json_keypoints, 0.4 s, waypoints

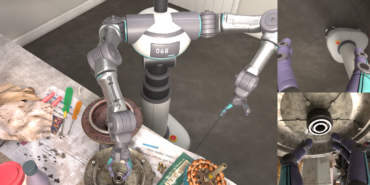R 539 -203 55, 45 -11 -89, 26 96 1, 26, tips 0 -22 98, 8 16 97, -8 16 97. L 292 257 -14, 0 0 -100, 0 -100 0, 83, tips 0 50 96, 8 -49 97, -8 -49 97. Camera 943 -192 825, -69 8 -72, 11 99 0
{"right": {"points": [485.4, -189.9, 161.0, 533.2, -225.6, 54.3, 545.4, -181.0, 54.9], "thumb": [0.0, -21.7, 97.5], "index": [7.6, 15.8, 96.8], "middle": [-7.6, 15.9, 96.8]}, "left": {"points": [292.2, 257.0, 105.7, 292.3, 205.4, -14.3, 292.2, 308.6, -14.3], "thumb": [0.0, 50.0, 96.0], "index": [7.6, -49.4, 96.7], "middle": [-7.6, -49.4, 96.7]}}

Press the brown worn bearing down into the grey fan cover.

{"right": {"points": [485.7, -188.7, 164.2, 534.2, -223.0, 57.8, 545.2, -182.8, 58.0], "thumb": [0.0, -17.4, 96.4], "index": [7.6, 15.4, 96.1], "middle": [-7.6, 16.2, 96.9]}, "left": {"points": [291.9, 257.1, 105.7, 291.9, 205.6, -14.3, 291.8, 308.8, -14.3]}}
